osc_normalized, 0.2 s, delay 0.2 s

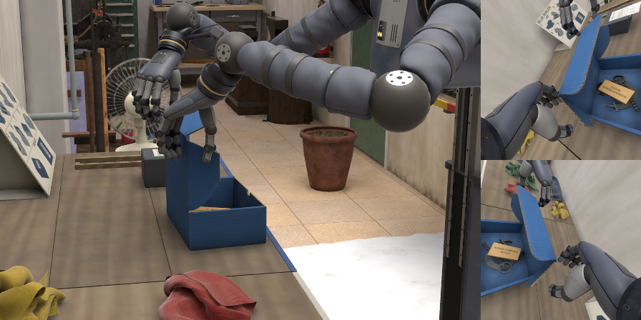R 574 -152 1047, 0 0 -100, 68 73 0, 51, tips 15 14 124, 21 80 125, 4 80 125, -13 81 122, -27 82 109. L 563 114 1019, 0 0 -100, -73 68 0, 51, tips 15 -14 124, 21 -80 125, 4 -80 125, -12 -81 122, -27 -82 109. Base. Camera 817 1547 1372, -23 -94 -24, -97 24 0

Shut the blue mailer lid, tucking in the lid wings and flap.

[-0.003, 0.004, -0.014, 0.000, 0.000, 0.000, -0.07, 0.000, 0.000, 0.000, 0.000, 0.000, 0.000, 0.000, 0.000, 0.000, 0.000, 0.000, 0.000, 0.000, 0.000, 0.000, 0.000, 0.000, 0.000, 0.000, 0.000, 0.000, -0.06, 0.000, 0.000, 0.000, 0.000, 0.000, 0.000, 0.000, 0.000, 0.000, 0.000, 0.000, 0.000, 0.000, 0.000, 0.000, 0.000, 0.000, 0.000]
